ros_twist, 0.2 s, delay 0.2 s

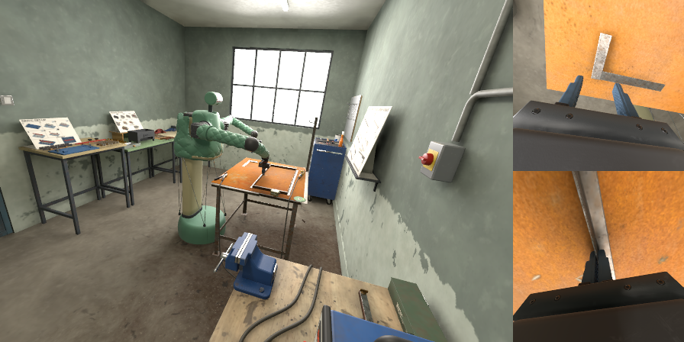R 623 115 16, 0 0 -100, -100 0 0, 3. L 370 524 132, 0 0 -100, 0 -100 0, 55. Base. Camera 1074 -1924 736, -24 92 -32, 96 28 9

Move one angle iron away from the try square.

right_twist: {linear: {x: 0.000, y: 0.000, z: 0.000}, angular: {x: -0.01, y: 0.01, z: 0.00}}
right_gripper: {position: 0.026}
left_twist: {linear: {x: -0.001, y: -0.003, z: -0.008}, angular: {x: 0.00, y: 0.00, z: 0.00}}
left_gripper: {position: 0.050}
cmd_vel: {linear: {x: 0.000, y: 0.000}, angular: {z: 0.00}}
